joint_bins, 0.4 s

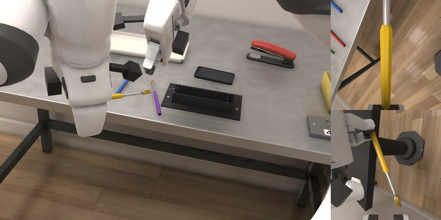R joints -6 49 45 73 -2 105 -56, 571 -49 177, -71 7 -70, 70 11 -70, 16. L joints -28 8 72 135 -44 49 24, 463 51 137, 32 26 -91, -71 -57 -42, 8. Camera -57 -245 516, 81 20 -56, 29 -95 8

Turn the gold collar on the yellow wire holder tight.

112 103 121 165 137 79 159 52 128 154 112 113 144 129 132 0
